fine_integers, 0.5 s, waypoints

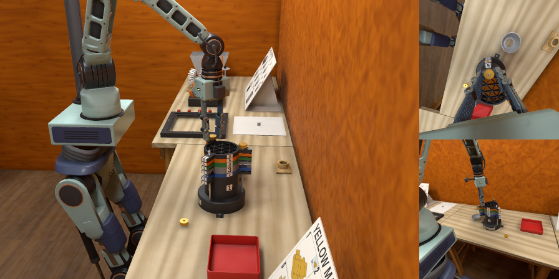R 419 -91 220, 0 0 -100, 80 60 0, 34. Base. Camera 505 -1315 718, -7 92 -39, 100 7 -1
41893,-9106,22028,14048,28076,-24,3408,0,0,0

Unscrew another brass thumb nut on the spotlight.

41893,-9091,22066,26849,16273,-14,3411,-9,0,0
